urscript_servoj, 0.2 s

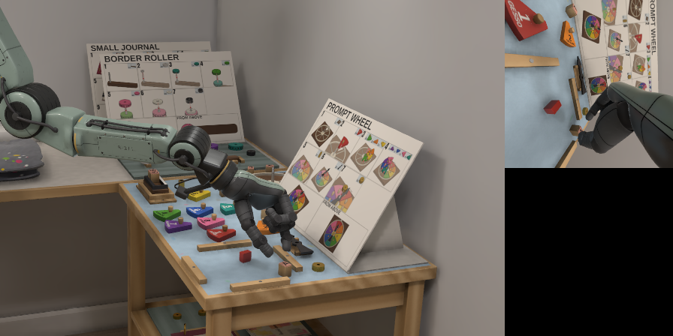R joints 29 23 66 17 -40 -76, 712 -324 55, 26 -57 -78, 91 42 0, 15, tips 20 32 149, 21 80 150, 8 52 89, -13 49 79. Torso joints 735. Base. Camera 226 -1812 690, 27 92 -29, 96 -27 4
servoj([0.5061, 0.3969, 1.1572, 0.3005, -0.6900, -1.3252])
rq_move(222)
set_thumb([0.020, 0.032, 0.149])
set_index([0.021, 0.080, 0.150])
set_middle([0.008, 0.052, 0.089])
set_ring([-0.013, 0.049, 0.079])
set_torso([0.735])
set_base([0.000, 0.000, 0.0000])

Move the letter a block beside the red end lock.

servoj([0.5060, 0.4010, 1.1373, 0.2997, -0.6654, -1.3324])
rq_move(221)
set_index([0.020, 0.080, 0.149])
set_middle([0.008, 0.052, 0.090])
set_base([0.000, 0.000, 0.0002])
